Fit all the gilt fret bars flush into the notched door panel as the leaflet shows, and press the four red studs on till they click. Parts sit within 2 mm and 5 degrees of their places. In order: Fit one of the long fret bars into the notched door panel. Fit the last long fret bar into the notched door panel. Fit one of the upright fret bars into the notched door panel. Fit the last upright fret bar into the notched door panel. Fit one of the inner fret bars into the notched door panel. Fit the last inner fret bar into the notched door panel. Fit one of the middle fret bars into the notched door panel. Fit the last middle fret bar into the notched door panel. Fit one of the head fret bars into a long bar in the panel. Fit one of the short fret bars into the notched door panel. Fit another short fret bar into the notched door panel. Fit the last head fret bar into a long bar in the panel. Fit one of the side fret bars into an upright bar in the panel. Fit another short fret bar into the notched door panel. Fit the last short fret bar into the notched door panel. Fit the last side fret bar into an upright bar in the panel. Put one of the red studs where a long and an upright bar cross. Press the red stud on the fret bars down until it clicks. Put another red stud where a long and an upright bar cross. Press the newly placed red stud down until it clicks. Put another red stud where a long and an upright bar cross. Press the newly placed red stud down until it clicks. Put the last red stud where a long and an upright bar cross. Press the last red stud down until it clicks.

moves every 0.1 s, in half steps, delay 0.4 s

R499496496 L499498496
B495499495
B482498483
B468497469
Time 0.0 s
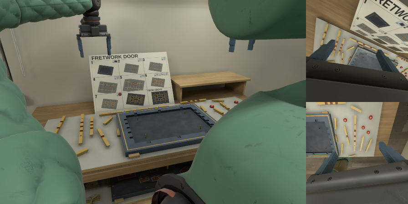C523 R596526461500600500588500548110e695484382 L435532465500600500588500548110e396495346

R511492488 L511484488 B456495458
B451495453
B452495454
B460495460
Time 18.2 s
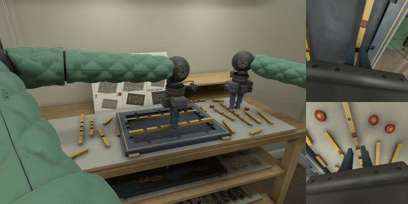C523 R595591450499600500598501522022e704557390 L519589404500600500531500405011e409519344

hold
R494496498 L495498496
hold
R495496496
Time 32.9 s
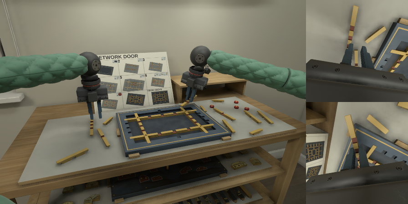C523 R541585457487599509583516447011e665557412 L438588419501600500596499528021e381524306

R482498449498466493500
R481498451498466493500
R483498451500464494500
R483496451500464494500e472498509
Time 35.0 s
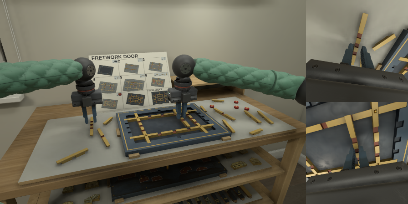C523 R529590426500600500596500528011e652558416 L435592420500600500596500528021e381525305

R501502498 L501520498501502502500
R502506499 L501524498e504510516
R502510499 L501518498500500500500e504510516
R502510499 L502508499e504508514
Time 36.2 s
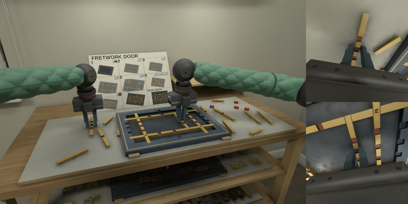C523 R529594426500600500596500528011e653559416 L435597419500600500596500528021e381527306

hold
hold
hold
hold
R501482498 L502482499
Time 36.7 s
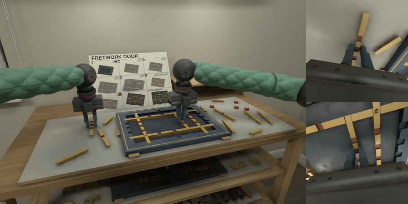C523 R529594426500600500596500528014e653559416 L435597419500600500596500528011e381527306

R501456498 L502458499
R515448505500498500500 L515444498
R539462516500496500500 L541446495e516478523
R564480529500494500500 L570460496e523478536
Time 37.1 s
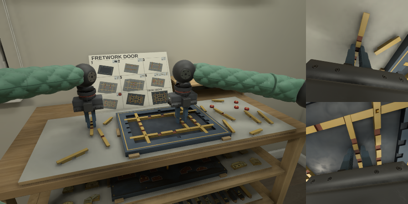C523 R529595426500600500596500528021e653560416 L435597420500600500596500528011e381527306

R586492540500494500500 L592478498e528484548
R595496545500494500500 L599494496e530494555
R595498547500492500500 L604498495e533494558
R593498544500492500500 L602498495e535494558
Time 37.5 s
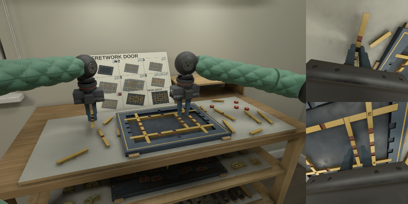C523 R534587428500600500595500530021e659556414 L441587419500600500596500528011e383521308

R593496544500492500500 L600498494e539494559
R593496544502494501500 L602498493e542496562
R588498541502494501500 L604498493e546494564
R573506534500494500500 L599496496e546494562
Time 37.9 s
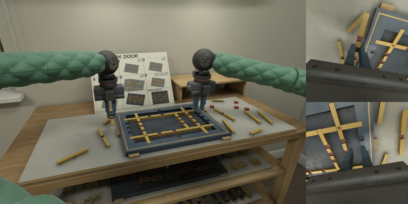C523 R552587437500600500594500534021e672556409 L460586419499600500596501528011e387519315

R553526526501494498500 L591498496e547496560
R529530515501496498500 L574510495
R512514503 L554530495
R501500498 L533532495
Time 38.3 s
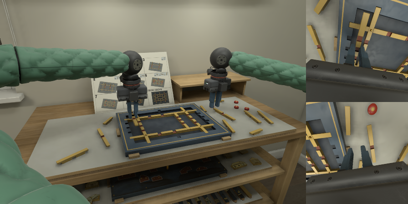C523 R571587447499600500592501539021e687556402 L482586418499600500596501528011e395516326

L514516496
hold
L499496498
hold
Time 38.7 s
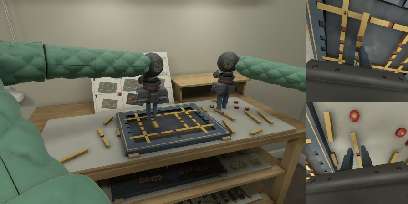C523 R580592451500600500591500542021e692558398 L499590417499600500596501528011e404516337

hold
hold
R495496496 L497498497
L495498496
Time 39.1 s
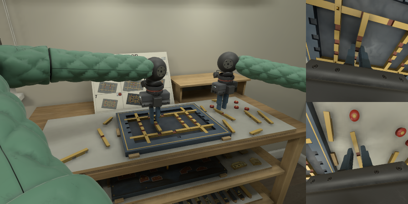C523 R580592451500600500591500542021e692558398 L501591417500600500596500528011e404516337

hold
hold
hold
R499508498 L500500500
R499520498 L500502500
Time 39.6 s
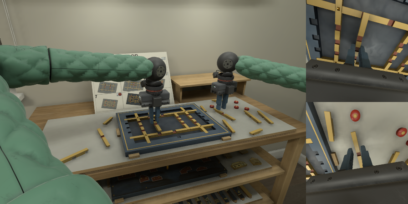C523 R579592451500600500591500542021e692558399 L500591417500600500596500528011e404517337

R499524498 L499506498
R499520498 L499508498
R499510498 L499510498
L499508498
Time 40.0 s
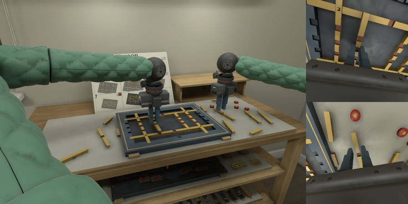C523 R579593451500600500591500542021e692558398 L500592417500600500596500528011e404517337

L499508498
L499508498
L499504498
hold
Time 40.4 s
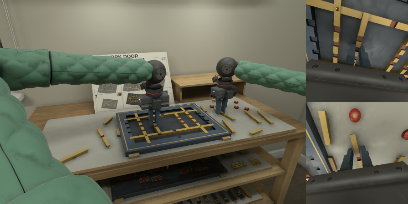C523 R579597451500600500591500542021e692560398 L500594417500600500596500528011e404518338

hold
R499498498500500500479 L499502498500500500510
hold
hold
hold
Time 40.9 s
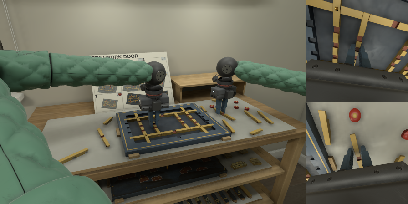C523 R579597451500600500591500542021e692560398 L500595417500600500596500528011e404519338

hold
hold
R499482498 L501482498e505494504
R499458498 L501456498e510482503
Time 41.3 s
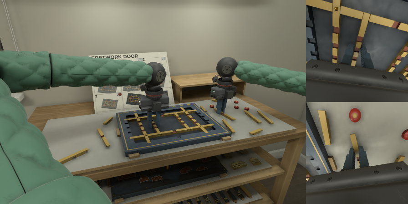C523 R579597451500600500591500542011e692560398 L500596417500600500596500528021e404519338

R490444493500494500500 L488446492500496500500e498482491
R475446484500482500500 L466462482500492500500e480494475
R457460475500472500500 L440478470500490500500e464504458
R445482469500468500500 L421490462500490500500e454510445
R435494464500464500500 L414496458500488500500e450514437
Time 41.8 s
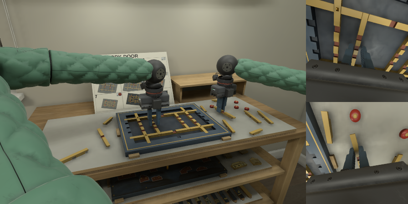C523 R579593451500600500591500542011e692559398 L500592417500600500596500528021e404516337

R437496465500464500500 L414498458500488500500e449516433
R440498463500464500500 L414498458500488500500e455518434
R438498463500464500500 L414498458500488500500e457520433
R436498462500464500500 L414498458500488500500e460520432
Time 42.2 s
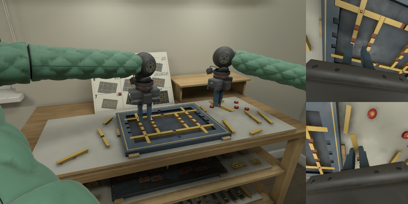C523 R571586446499600500582501558011e686556402 L488586412500600500594500534021e396515327

R436496462500464500500 L420498460500488500500e468516438
R437496465500464500500 L435508466499490502500e473520450
R439496465500466500500 L452526478499492502500e483524472
R439498465499464502500 L473528486
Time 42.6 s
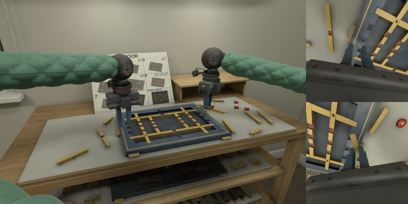C523 R555586438500600500560500580011e674556409 L467587402500600500590500544021e383518305

R441498466499464502500 L492514493500498500500
R440498464499464502500e436502519
R438498463500464500500e434500518
R440496463502464501500e435502516
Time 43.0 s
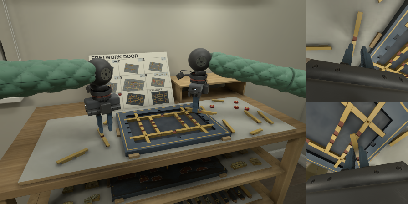C523 R543586431500600500539500592011e665556412 L455590396500600500587500550021e378521296

R440498463502464501500e437504515
R441498466500466500500e438488513
R445496467499464502500e445466511
R456506472499468502500e456474508
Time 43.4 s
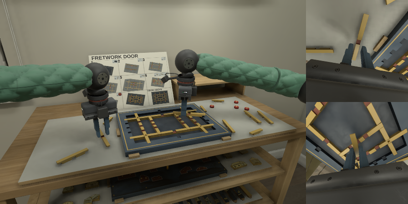C523 R527586422500600500509500600011e649556417 L453592395500600500586500551021e377522295

R469530478500474500500
R481530488499484502500
R495516494499494502500
L502496499
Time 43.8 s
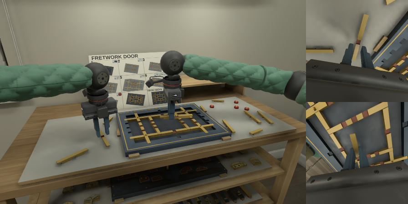C523 R516586416500600500485500599011e640551419 L453592395500600500586500551021e377522295

hold
hold
hold
hold
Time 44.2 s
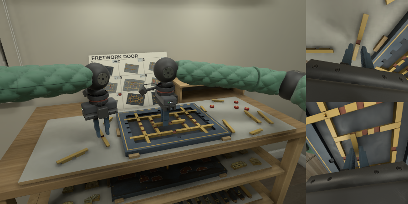C523 R511591413500600500472500596011e636553420 L453592395500600500586500551021e377522295

R504498499 L506496500
L506496500
hold
hold
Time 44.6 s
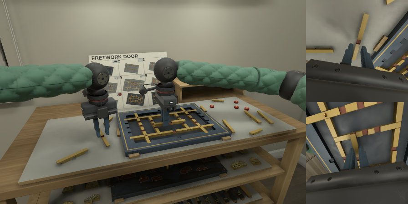C523 R511591413500600500472500596011e636553420 L453592395500600500586500551021e377522295

R502498499 L501508498
R502500499 L502520499500502500500
R502504499 L502524501
R502508499 L502520501
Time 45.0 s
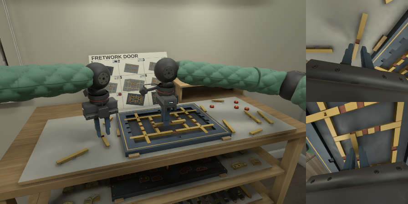C523 R511591413500600500472500596011e636553420 L454592395500600500586500551021e378522296

R502510499 L502508499
R502510499
R502508499
R502508499
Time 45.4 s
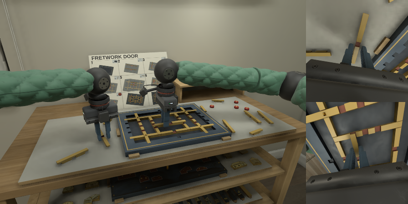C523 R511592413500600500472500596011e636553419 L454596396500600500587500550021e377524296

R502506499500500500500
hold
hold
R502500499500500500510 L502498499499500502479
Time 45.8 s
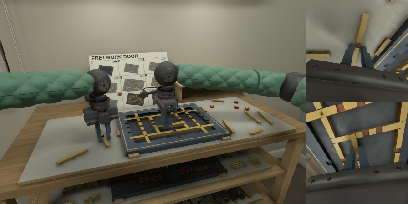C523 R511595413500600500472500596011e636554419 L454597396500600500587500550021e377525296

hold
hold
hold
hold
hold
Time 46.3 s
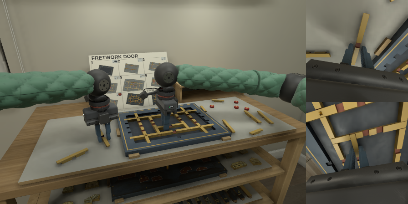C523 R511595413500600500472500596011e636555419 L454597396500600500587500550020e377525297

R501482498 L501482498
R501456498 L502458499
R511448499500492500500 L508446502500508500500
R529460502500480500500 L519444508500520500500e513478520
R548478506500470500500 L531460515500530500500
